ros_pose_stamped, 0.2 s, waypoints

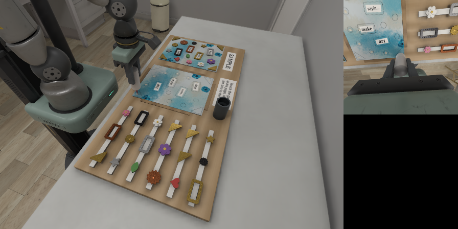R 315 63 101, 0 0 -100, 0 -100 0, 31. Camera 592 -349 503, -21 59 -78, 94 34 1
pose: {position: {x: 0.3151, y: 0.0627, z: 0.1015}, orientation: {x: 1.000, y: 0.000, z: -0.001, w: 0.000}}
gripper: {position: 0.0311}

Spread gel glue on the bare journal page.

pose: {position: {x: 0.3374, y: 0.0601, z: 0.1115}, orientation: {x: 1.000, y: 0.000, z: 0.000, w: 0.000}}
gripper: {position: 0.0261}
